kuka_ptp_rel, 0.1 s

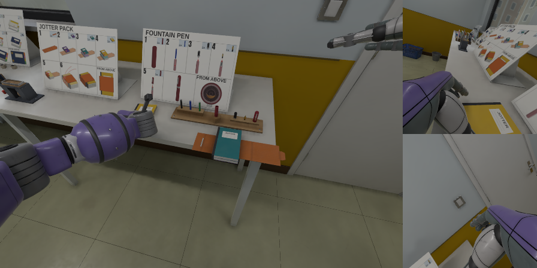R joints 99 63 -61 131 37 -71 138, 546 -164 400, 65 64 -40, 70 -71 0, 96, tips 15 -12 123, 21 105 124, 4 106 126, -12 107 122. L joints 65 45 -64 78 0 -78 161, 623 404 37, 76 12 -64, 15 -99 -1, 70, tips 15 12 123, 16 -101 125, 6 -44 74, -10 -40 66. Torso joints 479. Base. Head 14 46. Camera 140 19 511, 68 17 -72, 24 -97 0

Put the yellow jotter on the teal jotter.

R: PTP_REL {A1 -0.15, A2 -0.01, A3 -0.08, A4 -0.03, A5 -0.12, A6 0.08, A7 0.05}
L: PTP_REL {A1 -1.02, A2 -0.89, A3 0.94, A4 -1.31, A5 -1.07, A6 0.87, A7 -0.01}
L: GRIP(70.1)
